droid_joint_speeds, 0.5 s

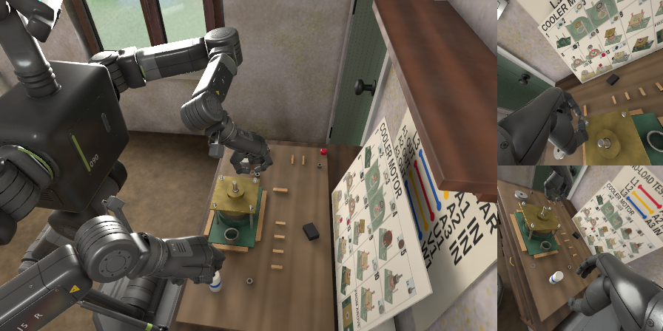R joints 109 81 -97 130 89 -60 16, 380 -257 164, 0 0 -100, 82 58 0, 47, tips 15 16 124, 23 78 125, 6 78 125, -10 40 66, -21 39 60. L joints 99 21 -91 112 62 -101 106, 451 37 150, 0 0 -100, -95 -32 0, 2, tips 18 -34 106, 18 -58 108, 7 -44 67, -10 -42 60, -21 -40 54. Torso joints 291. Base. Camera 546 -530 744, -13 70 -70, 99 15 -3

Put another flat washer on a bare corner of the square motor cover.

[0.01, -0.01, 0.00, 0.00, 0.00, -0.01, 0.01, 0.51, 0.000, 0.000, 0.000, 0.000, 0.000, 0.000, 0.000, 0.000, 0.000, 0.000, 0.000, 0.000, 0.000, 0.000, 0.000, -0.10, -0.34, -0.07, -0.28, -0.11, 0.08, 0.02, 1.00, 0.000, 0.000, 0.000, 0.000, 0.000, 0.000, 0.000, 0.000, 0.000, 0.000, 0.000, 0.000, 0.000, 0.000, 0.000, -0.001, 0.000, 0.000, 0.000]
